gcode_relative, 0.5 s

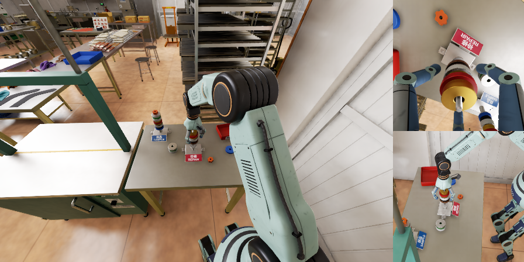R 538 20 138, 0 1 -100, 32 95 1, 77, tips 0 -47 147, 41 23 147, -41 23 147. Base. Camera 49 182 718, 65 -24 -72, -35 -94 0

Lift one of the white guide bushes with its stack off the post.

G91 G1 X0.1 Y-0.3 Z-0.6 A0.0 B0.0 C0.0 S67.8
M100 (thumb) 0.0 5.3 -0.1
M100 (index) -4.9 -2.0 -0.1
M100 (middle) 3.9 -2.1 0.0
